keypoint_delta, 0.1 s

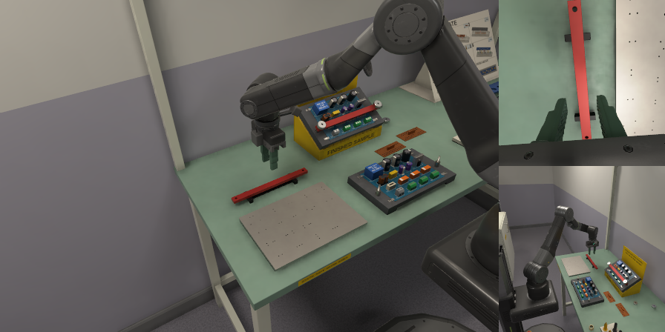R 12 595 784, 0 100 0, 47 0 -88, 36. Base. Camera 693, -5 61 79, 100 8 0

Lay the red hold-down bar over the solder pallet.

R499544501501500500501500500 B500500500
